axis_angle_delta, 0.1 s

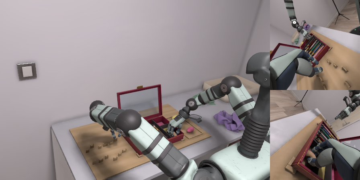R 503 -110 881, -1 -1 -100, 14 99 -1, 14, tips 13 24 105, 18 51 106, 3 51 106, -11 45 102. L 545 246 966, 0 -1 -100, 1 100 -1, 4, tips 13 -27 105, 13 -51 105, 6 -36 62, -8 -34 55. Base. Camera -226 695 1670, 74 -51 -45, -53 -84 8

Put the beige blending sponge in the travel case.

right position: 0.0 0.0 0.1; gripper: 0.0; thumb: 0.0 0.3 -0.1; index: 0.0 0.0 0.0; middle: 0.0 0.0 0.0; ring: 0.0 0.1 0.0
left position: 0.0 0.0 0.0; gripper: 0.4; thumb: 0.0 0.0 0.0; index: 0.0 0.0 0.0; middle: 0.0 0.0 0.0; ring: 0.0 0.0 -0.1
base: 0.0 0.0 0.0
